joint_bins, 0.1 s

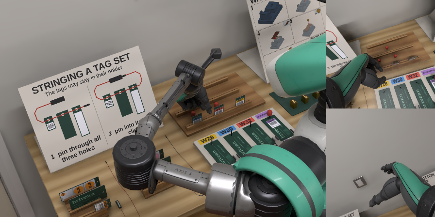R joints 95 83 -41 140 -128 75 -58, 457 -237 1324, 80 49 -34, 59 -75 31, 96, tips 15 -12 123, 21 106 124, 4 106 125, -13 107 122, -28 104 102. L joints 98 29 -91 103 81 -68 74, 457 -54 952, -38 -26 -89, -92 18 34, 7, tips 15 -31 124, 15 -63 125, 6 -43 74, -10 -40 66, -22 -39 60. Torso joints 237. Camera -266 766 1995, 54 -49 -69, -71 -70 -7

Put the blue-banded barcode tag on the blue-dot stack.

128 128 128 128 128 129 128 255 128 128 128 128 128 128 128 128 128 128 128 128 128 128 128 126 137 127 132 119 142 121 20 128 128 128 128 128 128 128 128 128 128 128 128 128 128 128 128
